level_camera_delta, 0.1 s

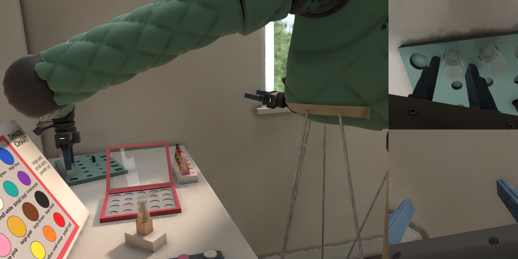R 262 152 1445, -79 -17 58, 59 -1 80, 110. L -453 324 1059, 0 100 0, -18 0 98, 35. Base. Camera 1155, -1 20 98, 100 5 0

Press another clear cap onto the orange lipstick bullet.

R500500500 L500500500500500500500 B500500500
